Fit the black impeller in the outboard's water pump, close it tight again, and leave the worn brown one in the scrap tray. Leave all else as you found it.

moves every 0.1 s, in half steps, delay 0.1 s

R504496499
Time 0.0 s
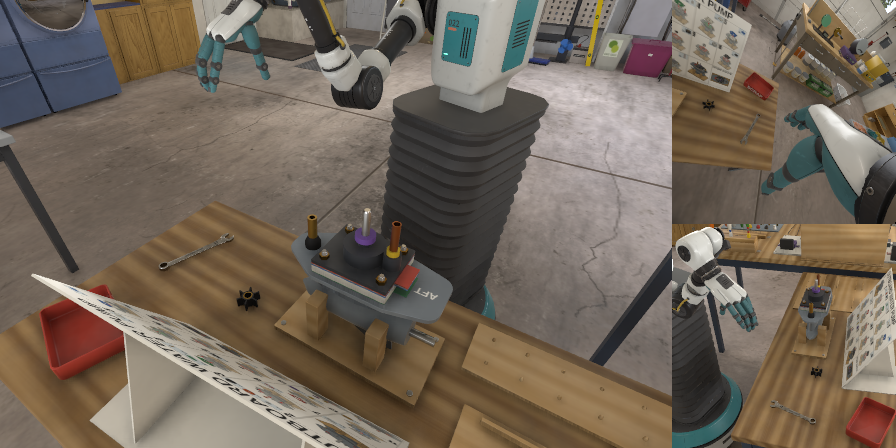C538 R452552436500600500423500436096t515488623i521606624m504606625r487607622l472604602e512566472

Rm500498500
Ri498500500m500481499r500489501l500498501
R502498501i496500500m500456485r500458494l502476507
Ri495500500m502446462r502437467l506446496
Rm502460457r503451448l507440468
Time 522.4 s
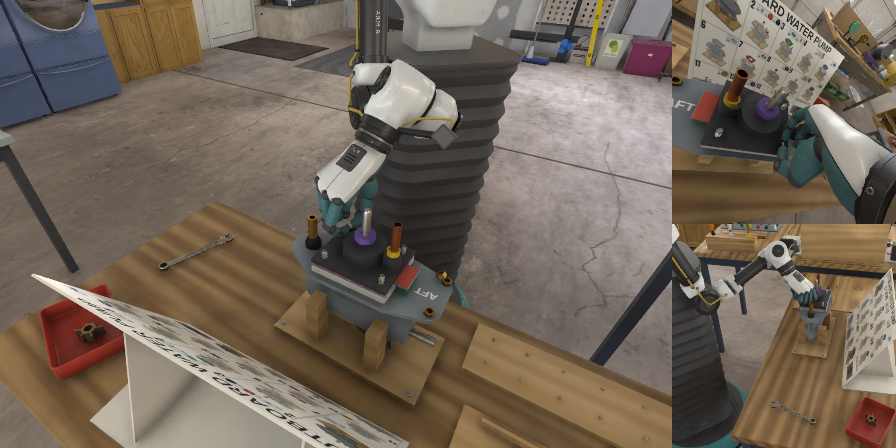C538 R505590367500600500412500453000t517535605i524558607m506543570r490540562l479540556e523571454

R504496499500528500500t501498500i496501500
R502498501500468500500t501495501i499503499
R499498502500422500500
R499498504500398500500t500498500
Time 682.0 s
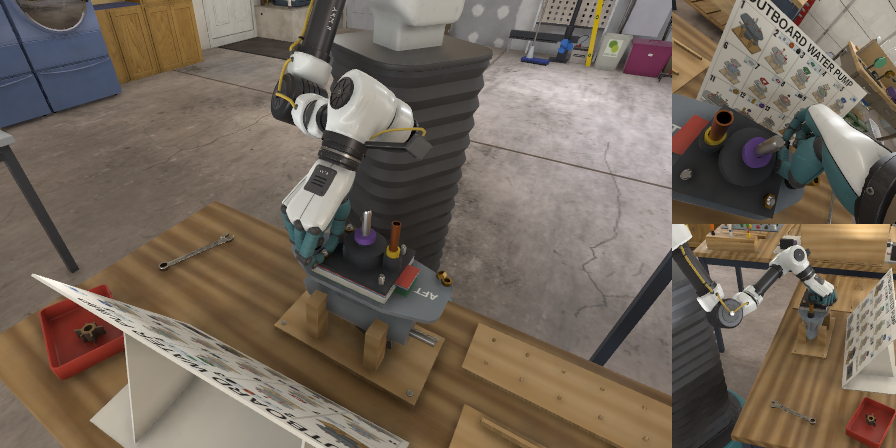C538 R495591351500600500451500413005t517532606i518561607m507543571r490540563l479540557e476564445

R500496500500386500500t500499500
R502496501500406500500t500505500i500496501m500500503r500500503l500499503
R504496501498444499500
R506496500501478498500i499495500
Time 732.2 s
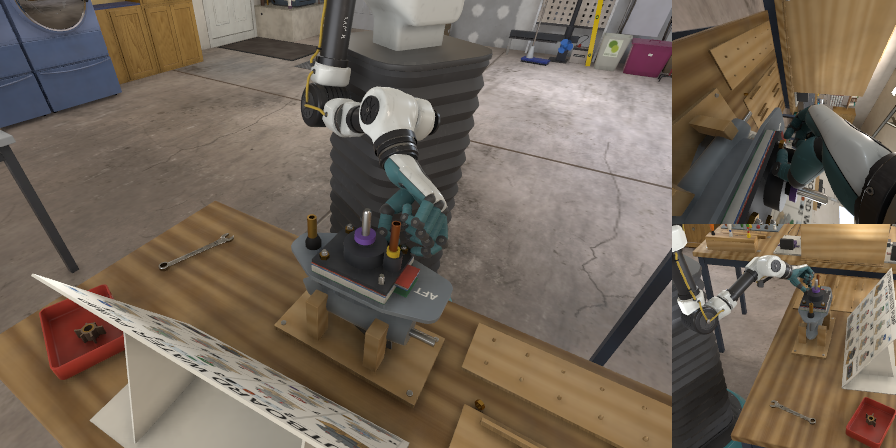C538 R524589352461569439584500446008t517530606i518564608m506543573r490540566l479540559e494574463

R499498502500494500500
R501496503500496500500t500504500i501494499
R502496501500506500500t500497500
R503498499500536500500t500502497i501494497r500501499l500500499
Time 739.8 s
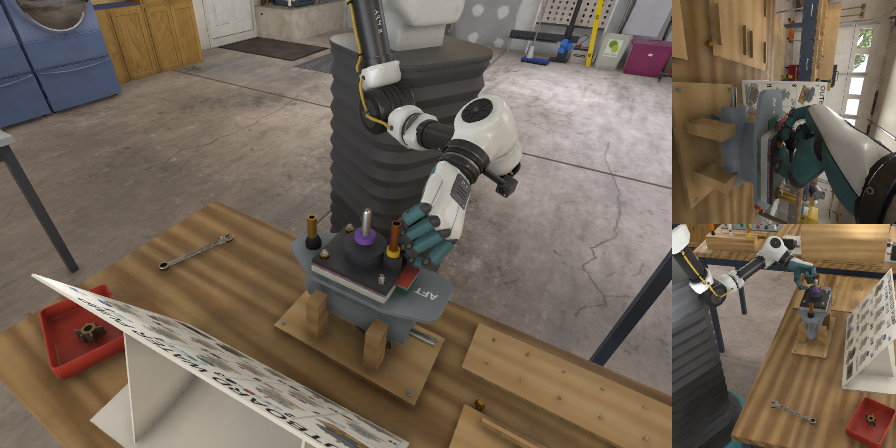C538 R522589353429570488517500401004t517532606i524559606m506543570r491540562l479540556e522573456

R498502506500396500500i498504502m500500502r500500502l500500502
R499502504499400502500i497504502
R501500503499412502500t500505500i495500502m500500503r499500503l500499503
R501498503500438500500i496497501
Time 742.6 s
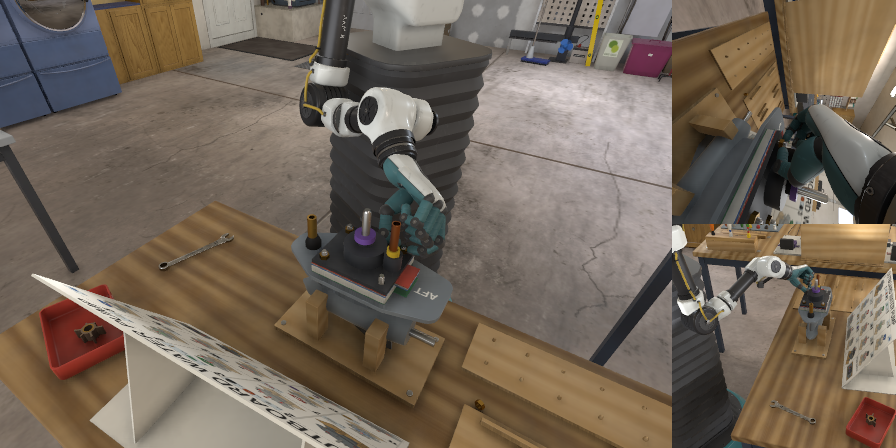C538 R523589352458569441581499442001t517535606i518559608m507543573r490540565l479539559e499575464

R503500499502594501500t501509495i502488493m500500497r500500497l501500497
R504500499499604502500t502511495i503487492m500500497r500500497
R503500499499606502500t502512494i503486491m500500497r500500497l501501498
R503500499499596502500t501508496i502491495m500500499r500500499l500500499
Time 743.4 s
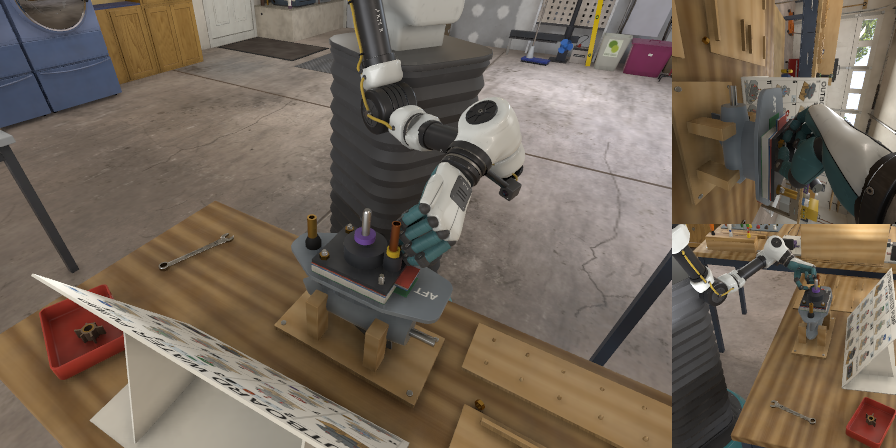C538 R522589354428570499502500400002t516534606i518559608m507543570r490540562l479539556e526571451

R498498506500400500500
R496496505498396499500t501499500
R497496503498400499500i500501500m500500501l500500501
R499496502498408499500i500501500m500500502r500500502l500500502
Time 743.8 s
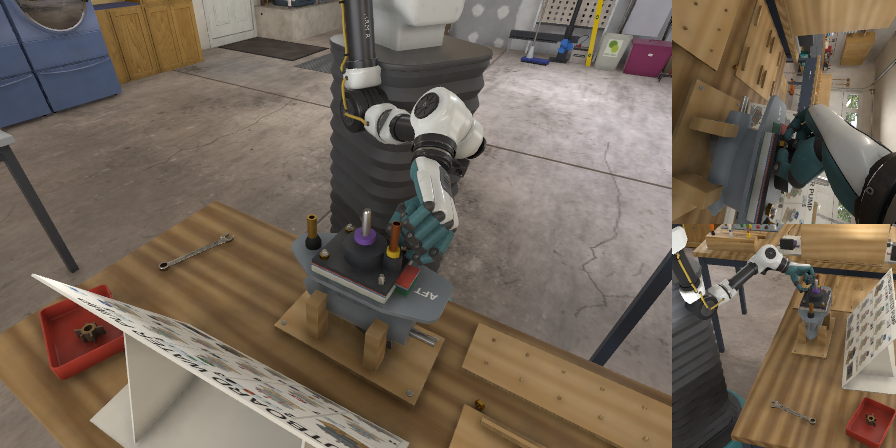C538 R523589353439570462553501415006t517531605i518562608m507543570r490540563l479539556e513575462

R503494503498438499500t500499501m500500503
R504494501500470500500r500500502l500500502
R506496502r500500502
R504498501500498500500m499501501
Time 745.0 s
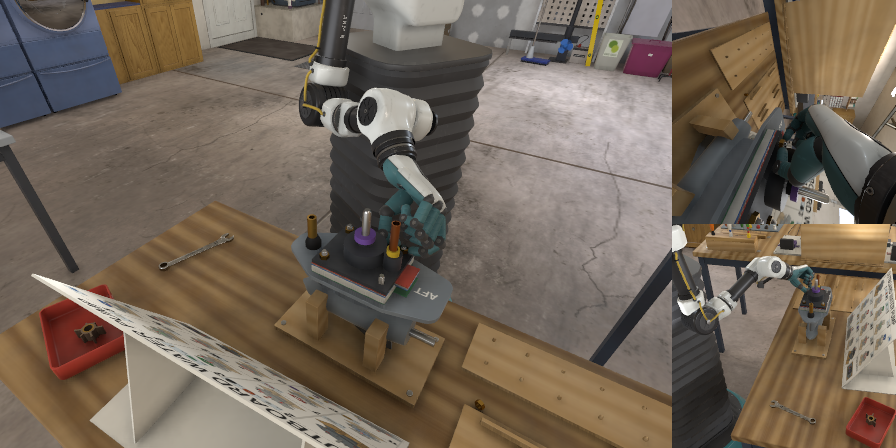C538 R523589352463569438585500448003t518534607i518560608m506543574r490540566l479539559e492574463

R503498499500536500500t500503498i501495497m500500499r500501499
R503498499502564501500t501509495i502490494m500500497r500500497l501500497
R504498499502586501500t501511494i502489493
R504498501499598502500t502510494i502488493m500500497r500500497
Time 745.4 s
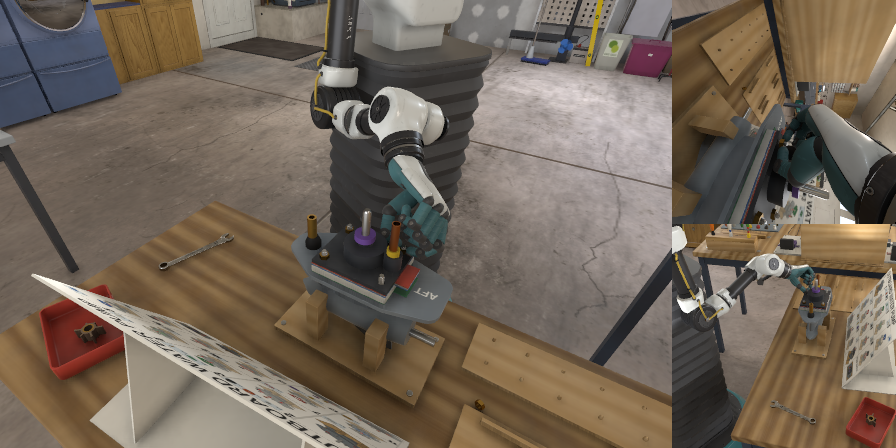C538 R523589352448570451569500427001t517535605i519558607m507543572r490540564l479539557e509575463

R504498499499606502500t502511494i502487492m500500497r500500497l500500498
R504498499499606502500t502510496i503488493
R504496499500580500500t501505498i500494497m500499500r499500500
R507504505500542500500t500500499i495500499m500500502r500500502l500500501
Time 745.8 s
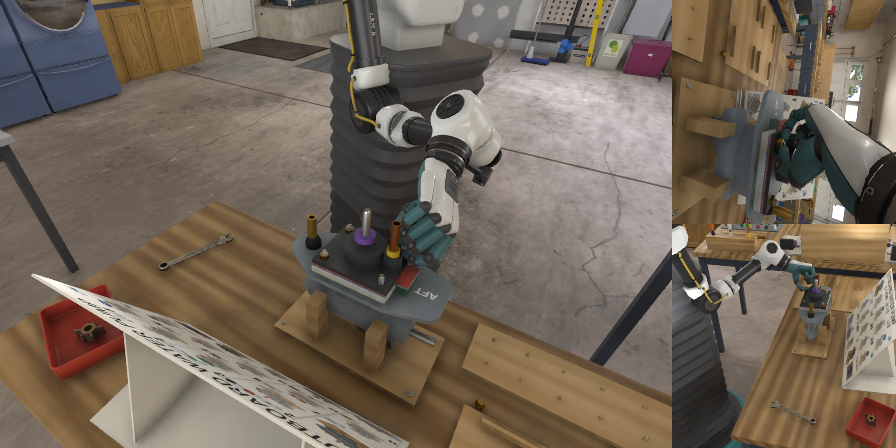C538 R522588353429570493509499400001t517535606i525557608m507543569r491540561l479539555e527571450

R506504506502488501500t501498500i495503500
R502502505502438501500t502497499i499505500
R500500506502406501500i499504500
R496498505500396500500i499502500
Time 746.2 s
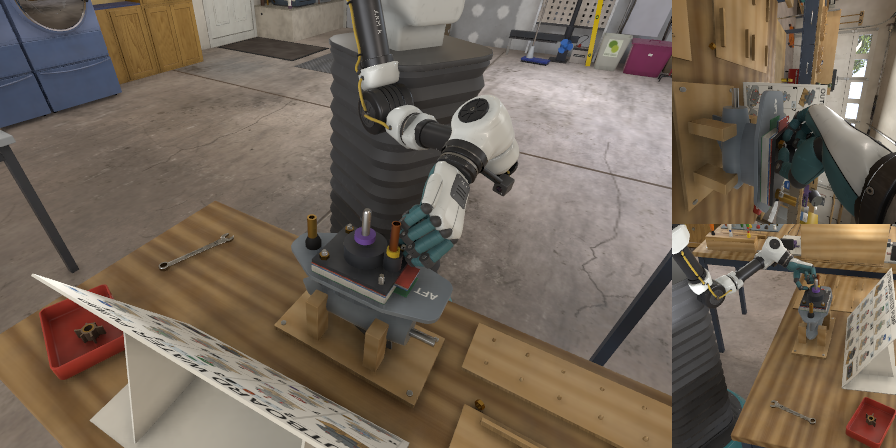C538 R523589353430570485522501402005t516532605i519561607m507543571r491540563l479539556e521573457

R497496503498398499500
R497496501498402499500i499501500m500500501r500500501l500500502
R501496503498420499500t500504502i500496501m500500503r499500503l500500503
R503496503498448499500l500500503
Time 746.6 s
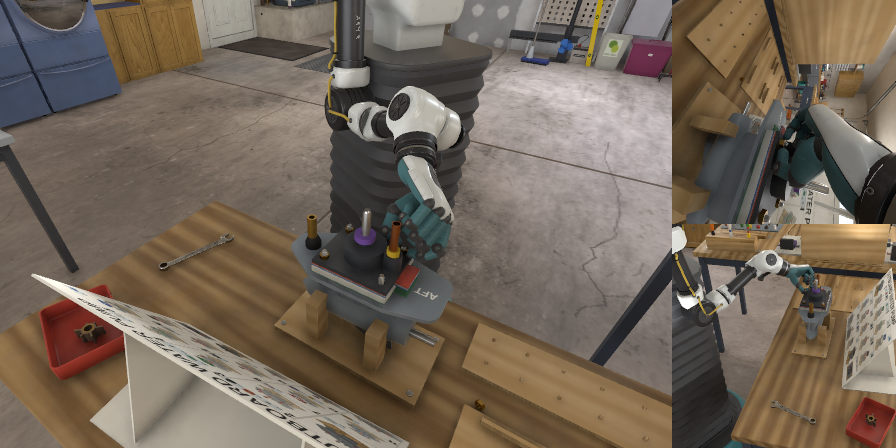C538 R523589352449569449571500430006t517532605i518562607m507543571r491540563l479539557e504575464

R505496504501476498500i500495500
R504498501501494498500t501500499i501497498
R503498499500516500500t501506496i502492495m500500498r500501498l501500498
R501500498500548500500t502512492i503488492m500500497r500500497
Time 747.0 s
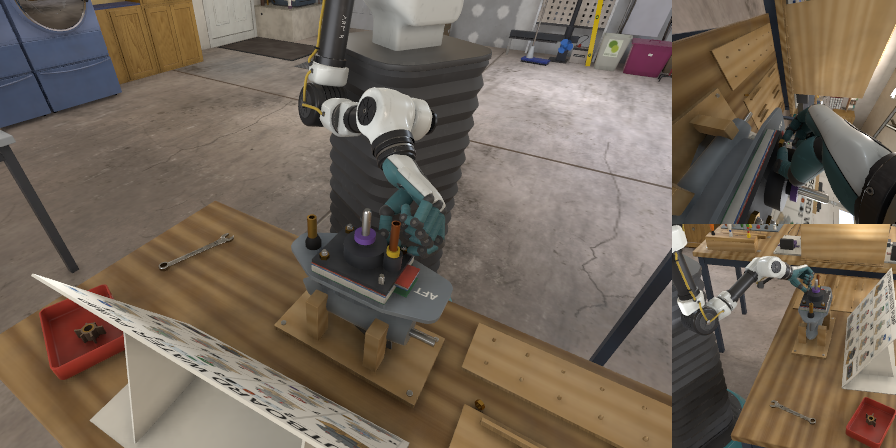C538 R523589352462569439585500447003t517534607i518559608m507543574r490540566l478539559e494574464

R503498499502574501500t502514492i503487492m500500497l501500497
R504500501502594501500i502486492m500500497r500500497
R504502501502602501500i499485492m500500497r500500497l501500498
R504502501499606502500t503514492m500500497r500500497l501500498
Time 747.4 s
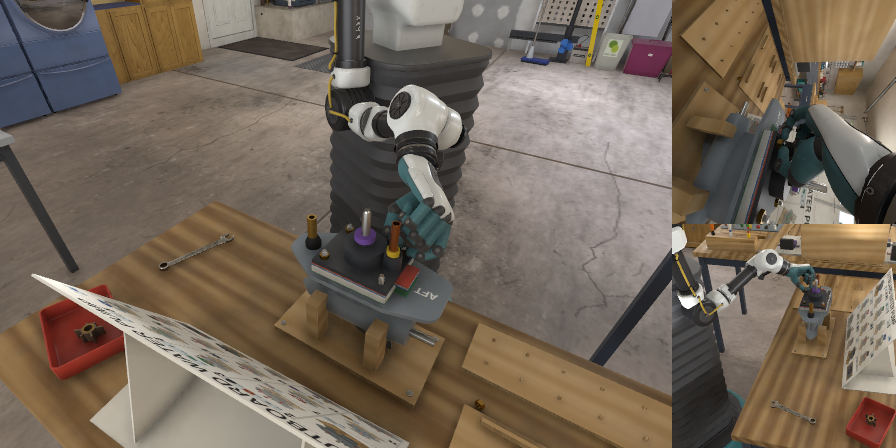C538 R522589352442570459558500418001t516535606i522559608m507543570r490540563l479539556e511575462

R503498499499600502500t503509495i501490494l500500499
R504498499499568502500t500503499i499497498m500500501r500500501l500500501
R504498501500524500500t500499500i499502500m500500502
R501500503500466500500t500497500i500505500
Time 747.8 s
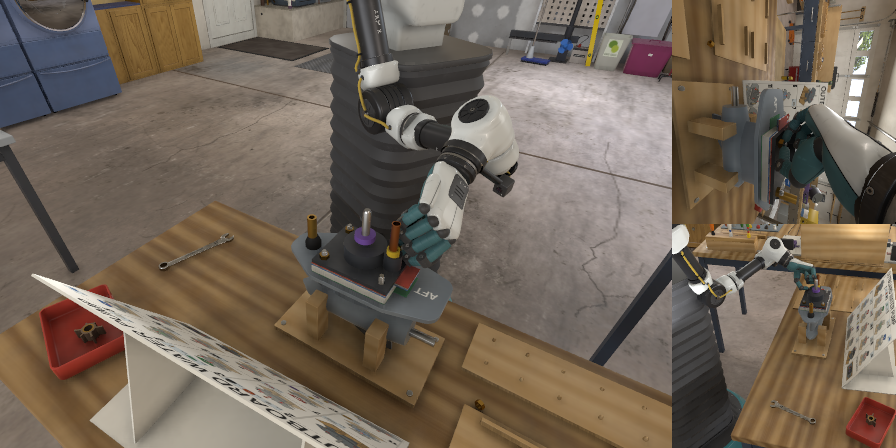C538 R522589354428569501499500400001t515535606i519558608m507543568r490540561l479539555e528570449

R501500504500424500500t501497500i500505500
R498498506500400500500
R498496506498396499500t501499500
R497496503498400499500
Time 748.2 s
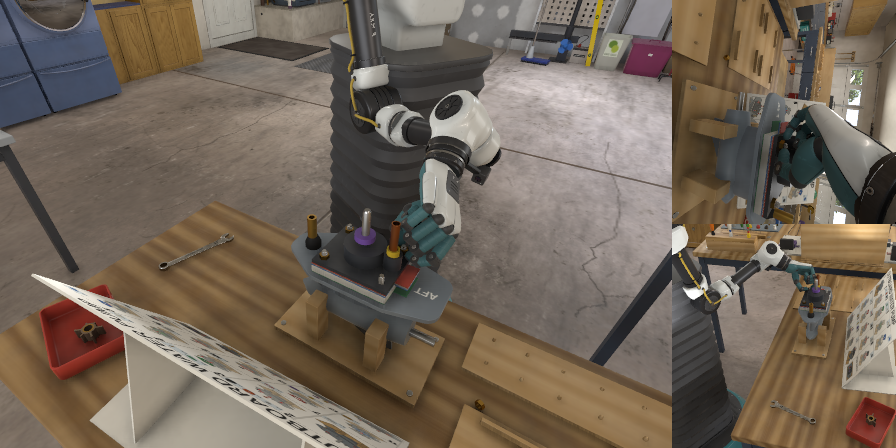C538 R523589353436570469544501410006t515532606i519563607m507543569r490540562l479539556e514575461

R499496502498406499500t502502500i499497500m500500505r500501504l500500504
R501496503500430500500t502504501i499496501
R503496503500460500500i500495501
Ri499500500r500500501
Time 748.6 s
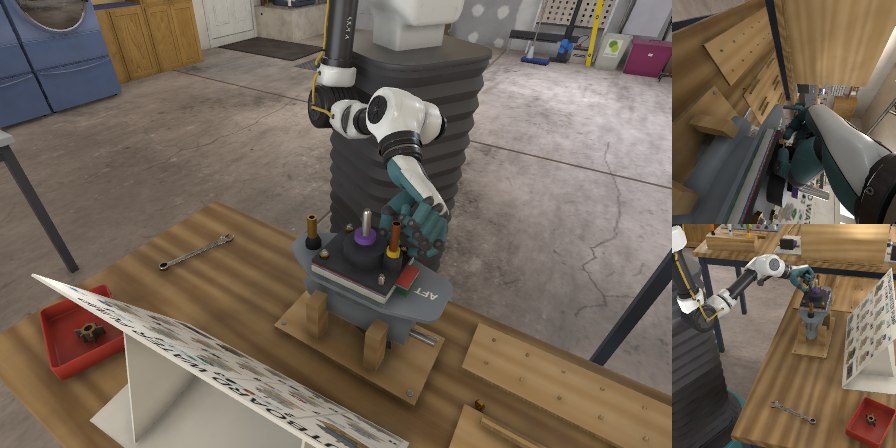C538 R523589352459569441582500443004t517533606i518561608m507543573r490540565l479539559e495575464

R504498501500502500500t501502498i501495497l500500499
R503500499500528500500t501508495i502490494m500500497r500500497l500500497
R503500499500558500500t501510493i502488493l501500497
R503500499500584500500t501507496i501492496m500500497r500500497
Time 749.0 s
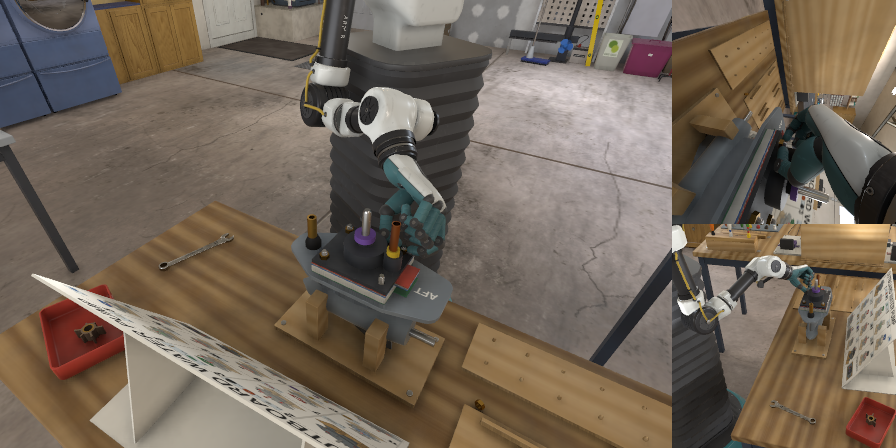C538 R523589352459570441582500443001t518535606i518559607m507543574r490540565l478539559e495575464

R503500499502598501500t501508495i501491496m500500497r500500497l501501498
R503500499501604503500t502510495i502490496m500500497l501500498
R503500499499608502500t502512494i502489495m500500497r500500497l500500498
R502498501497588501500t501506497i501495498m500500499r500500499
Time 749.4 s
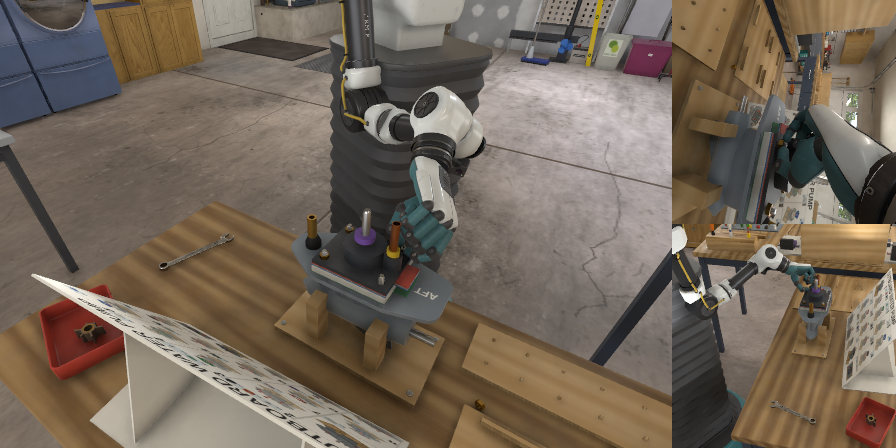C538 R522589353431570480529501404001t517534606i519558607m507543569r490540561l479540555e523573455

R502498501497552501500t501500500i500501500m500500502r500500501l500500501
R501498503500500500500t501498499i500503500
R501500504502448501500t501496500i499504500
R498500506500412500500r500500501
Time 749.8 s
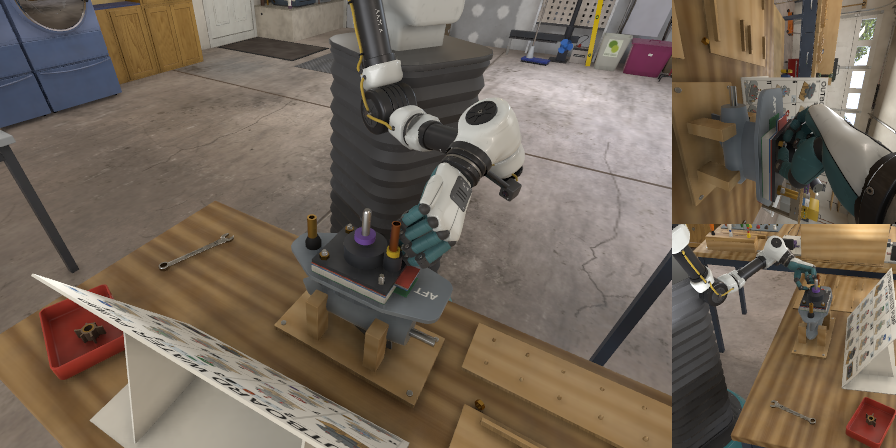C538 R523589354429570497505500400004t516533606i519560606m507543570r490540562l479540556e525572452

R498496506497396501500t500499500
R498494506498398499500
R499494502498402499500
R501496503498416499500i500501501m500500502r500500502l500500502
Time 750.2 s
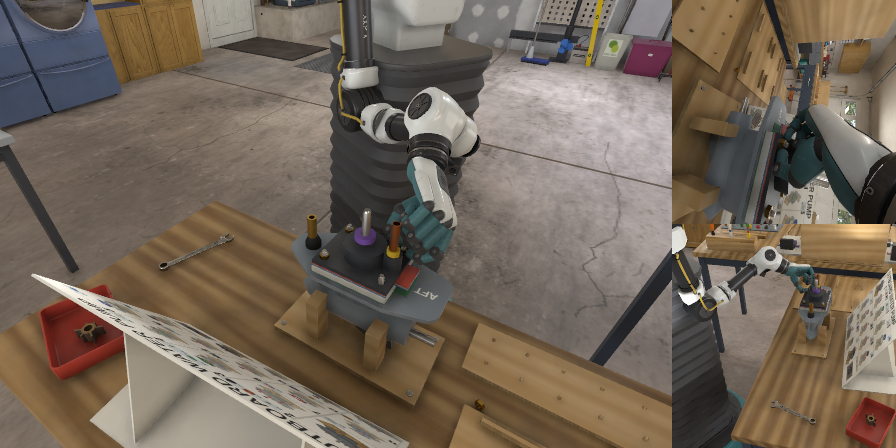C538 R523589353445570455563500423007t517531606i518562607m507543570r490540562l479540556e505575464

R502496501500448500500m500500503
R504496501500478500500t501499501i500501501r500500502
Rm499500502r500500502l500500502
R504498501
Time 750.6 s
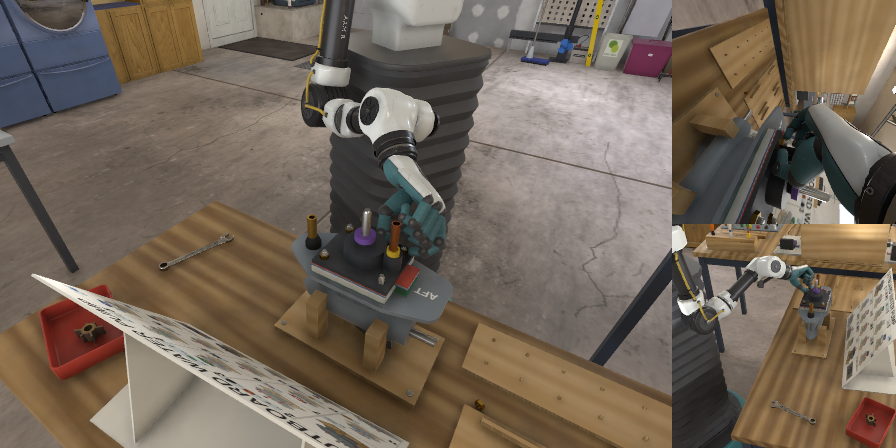C538 R523589352461569439584500446008t517530606i518563608m507543573r490540564l479540558e494574464

Rt500502500i500498500
R500498500500498500500t500505500i500495500
R500498500500494500500
Rt500504500i501495500
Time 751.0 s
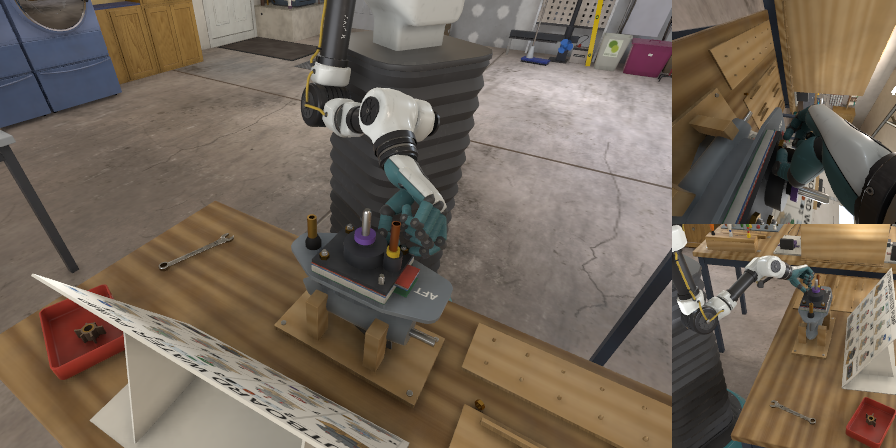C538 R523589352461569439584500446005t518532607i518561608m506543574r490540566l478540559e494574464

R502498501500502500500t500499499i500499499
R502498501500526500500t500504497i501493496m500500499r500500499l500500499
R503500499500556500500t501510494i502488493m500500497r500500497l501500497
R503500499502582501500t501509495i502489494
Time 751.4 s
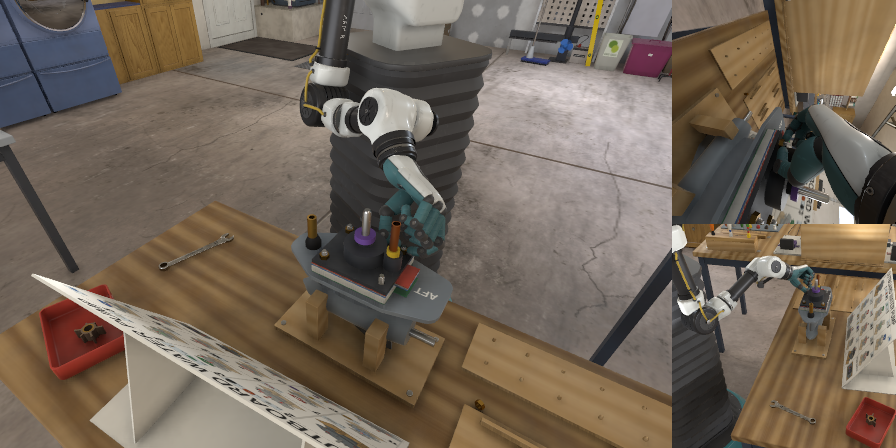C538 R523589352457569442580499440001t518535605i518558607m506543573r490540565l478540559e500575464

R504498499502596501500t501510495i502489494m500500497r500500497l501501497
R504498499500604500500t502512493i502488493m500500497r500500497
R503498499499606502500m500500497l500500498
R502498501499592502500t501507496i501493496m500500499r500500499l500500499
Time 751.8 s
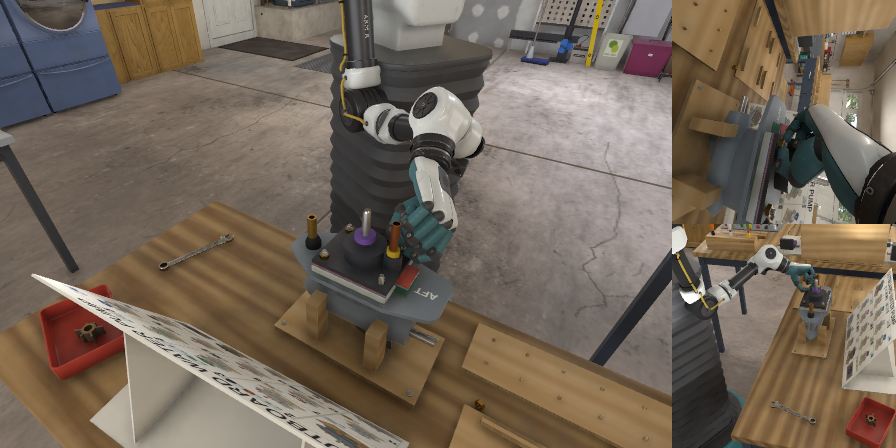C538 R522589353432570479530500405001t517535606i518558607m506543569r491540561l479540555e523573455

R504496501499554502500t500501500i500499500m500500502r500500501l500500501
R503498503500504500500t500498500i500502500r500500502
R503498503500452500500t500496500i499504500
R498498506500414500500
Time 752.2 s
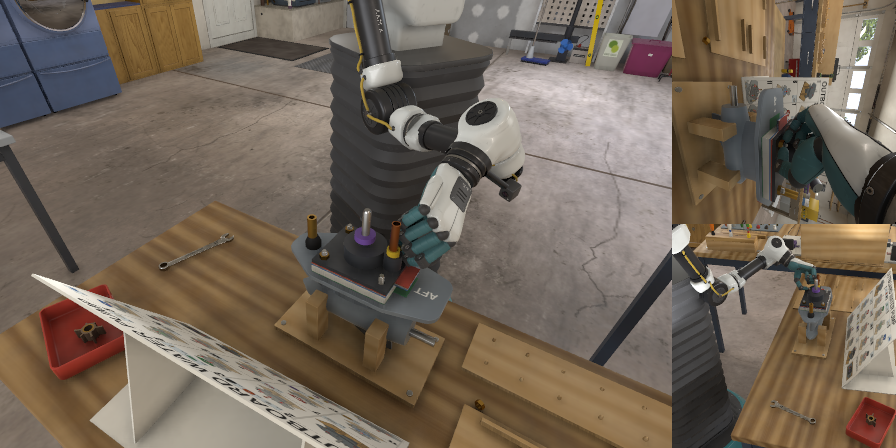C538 R522589354428570500500500400002t516533606i518558607m506543570r491540562l479540555e527570449

R498496506498398499500
R498496506498398499500t501500500i500501500
R499496502498402499500i500502500m500500502r500500501l500499501
R499496502498412499500t501505501i501496501m500500504r499500504l500499504
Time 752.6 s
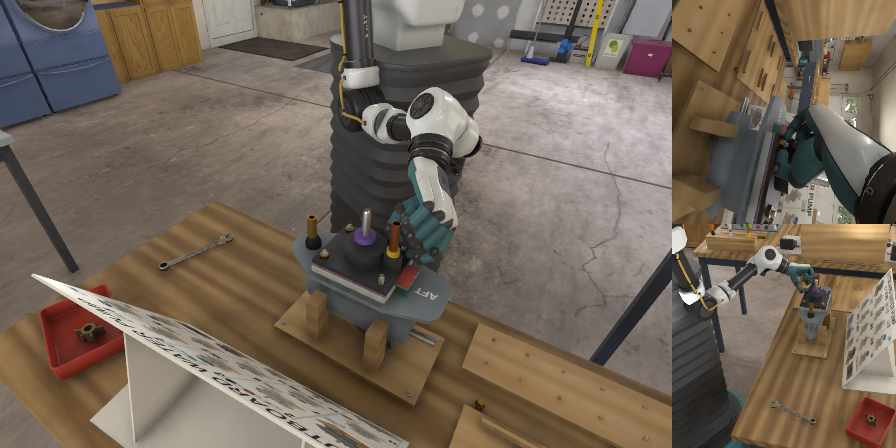C538 R523590353444570455562500422007t517531606i518562607m506543570r491540562l479540556e506576464

R502496501500440500500i500496501
R503496503500470500500t500504500i500495500
Rt500502499i500500499
R504498501500508500500t500501498i501496498r500500499l500500499
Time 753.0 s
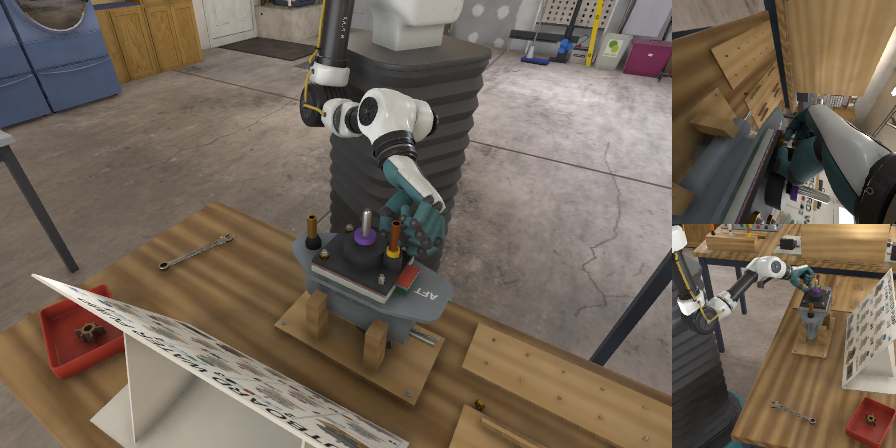C538 R523589352462569439585500448002t518534607i518560609m506543574r490540566l479539560e493574464

R503498499501538498500t501507496i502491495m500500497r500500497l500500497
R503500499501568498500t501506496l501500497
R503500499502590501500t501505498i501493497m500500497r500500497
R503500499501602503500t501506497i501492496m500500497r500500497l501501498
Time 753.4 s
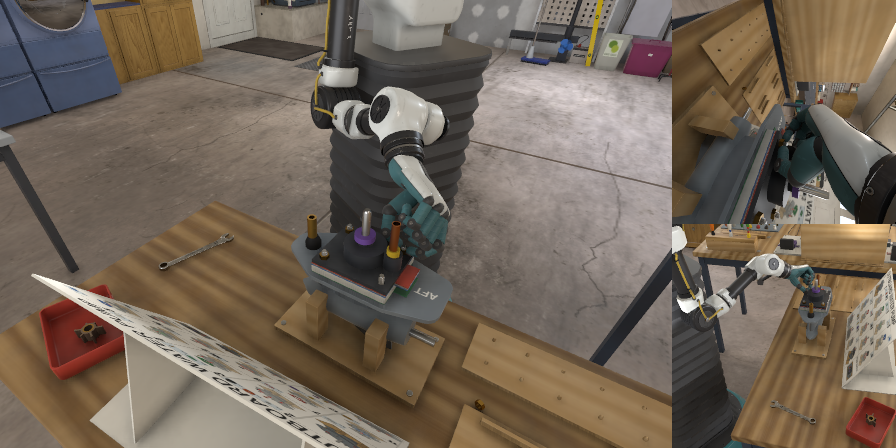C538 R523589352452570447573499432001t517535606i519558607m506543572r490540564l479539557e503575464

R503500499501606503500t501508496i501490495m500500497l501501498
R503498499499606502500i501491495r500500498l500500498
R502498501499578502500t501503498i501496498m500500501r501500500l500499500
Rt500499500i500501500m500500502r500500501l500500501
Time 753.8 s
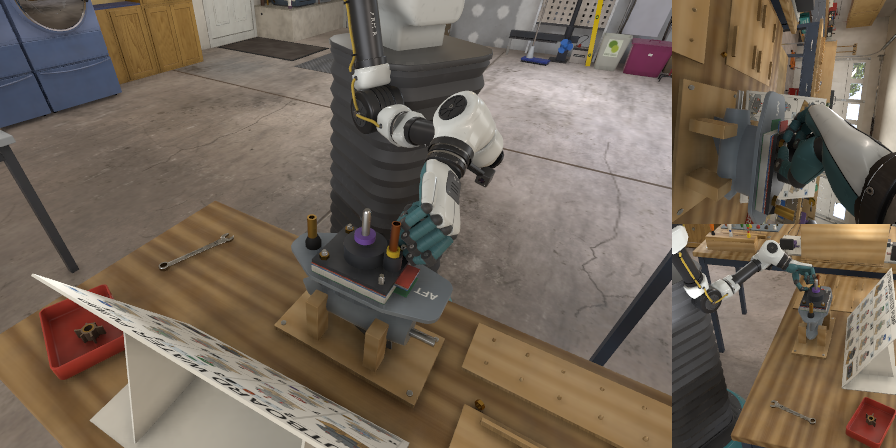C538 R522589354429570495508500400001t517535606i518558607m506543568r490540561l479540555e527570450

R501498503500482500500t501497501i500503500l500500502
R501498504500434500500t501496500i500504500
R498498506500404500500
R498496506498396499500i500502500
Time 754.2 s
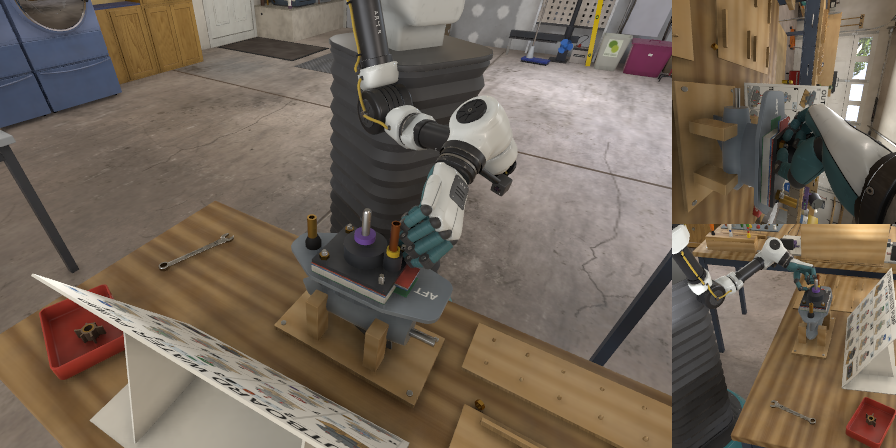C538 R523590353430570483524501403006t517531606i518561607m506543570r490540562l478540556e521574458

R499496504498400499500t500501500i500502500
R499496502498404499500
R501496503500422500500t500504501i500496501m500500504r500500504l501499503
R501496503500452500500t500505501i500496501
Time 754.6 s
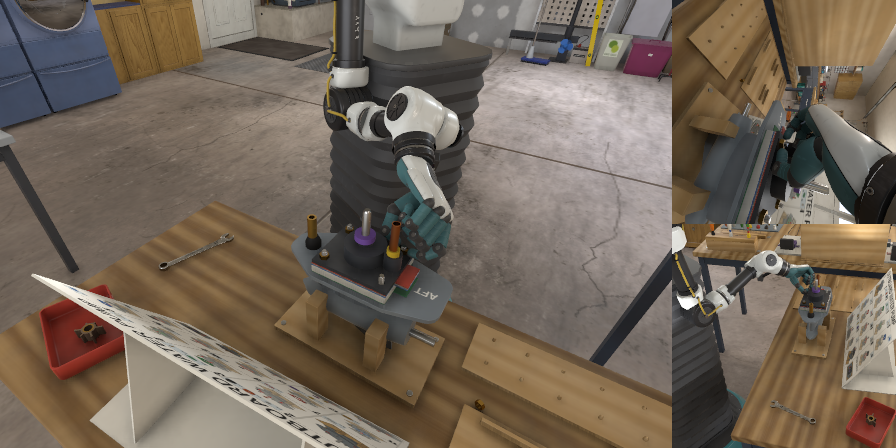C538 R523589352454569444577500436007t518531606i518563607m506543570r490540562l478540557e497575464

R504498501500480500500i500495500
R504498501500498500500i500500499
R503498499501520498500t500500498i500496498
R501500498501550498500t501506495i502491495m500500498r500501498l500501498
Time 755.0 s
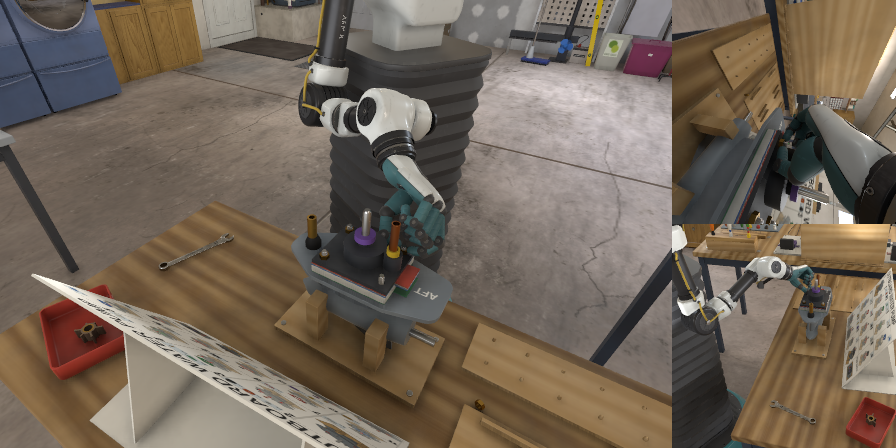C538 R523589352462569439585500447002t517535607i518560608m506543574r490540566l479539560e494574464

R503500497502578501500t501507495m500500497r500500497l501500497
R504500499501594503500t501507496i502490495m500500497r500500497l501500497
R504500499501604503500t501509496i501489495m500500497r500500497l501500497
R503500499499608502500t502511495i502488494m500500497r500500497
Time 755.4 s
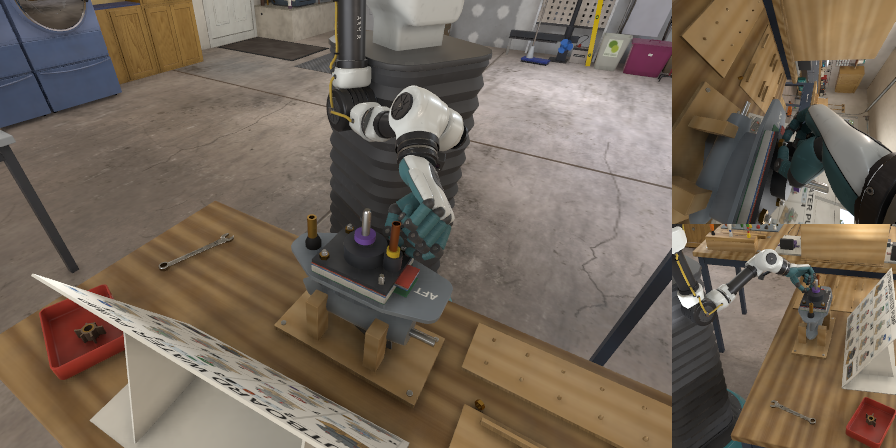C538 R522589353438570465550500413001t517535605i519558607m506543571r490540563l479539557e517574459

R502498501499596502500t502508496i502492496m500500499r500500499
R502498501497564501500t501502499i501498499m500500501r500500501l500500501
R503500503500518500500t500499500i499502500m500500502r500500502
R503500503500462500500t500496500i499504500
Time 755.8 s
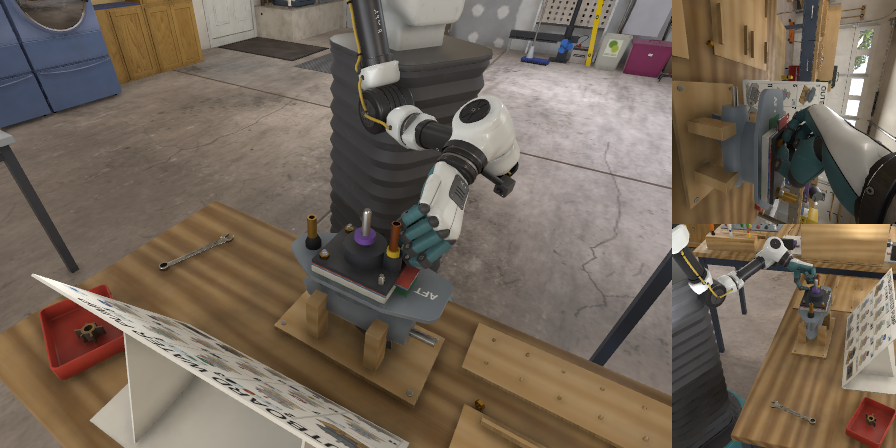C538 R522589354428569500499500400001t517534606i519558608m506543570r490540562l479539556e528570449

R501500504500420500500i499504500
R496498505500398500500
R496498505500396500500t501500500i500502500
R499496504498402499500t500501500
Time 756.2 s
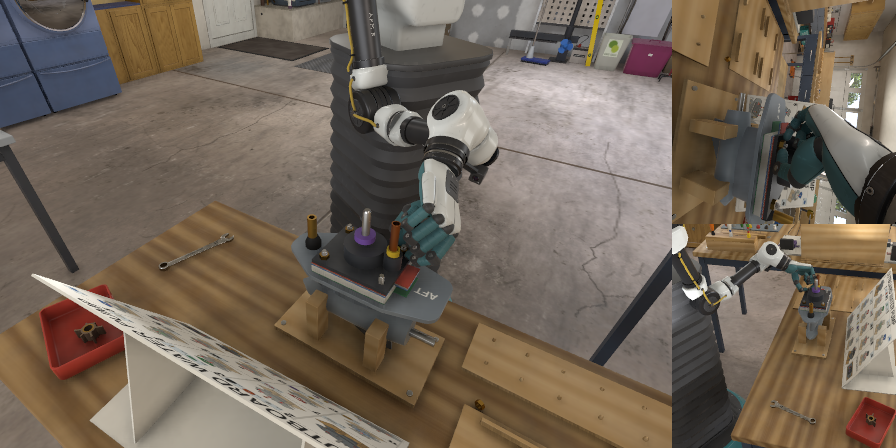C538 R523590353436570467546500411007t517531606i518562607m506543571r490540563l479539556e513575462

R501496503498408499500
R501496503498438499500
R501496503500470500500t500499500i499501500m500500502r500500502l500500502
R504498501
